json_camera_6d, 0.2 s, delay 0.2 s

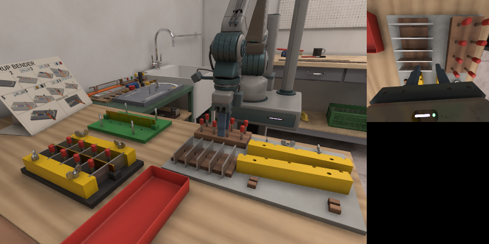R 117 20 608, 2 91 40, 40 -38 84, 40. Base. Camera 371, -3 -92 -40
{"arm": {"position": [0.117, 0.020, 0.608], "rotation": [-0.917, -0.143, 0.372, 0.398, -0.379, 0.835], "gripper": 0.040}, "base": [0.000, 0.000, 0.000]}

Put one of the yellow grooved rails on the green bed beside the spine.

{"arm": {"position": [0.201, 0.042, 0.548], "rotation": [-0.926, -0.130, 0.354, 0.376, -0.380, 0.845], "gripper": 0.040}, "base": [0.000, 0.000, 0.000]}
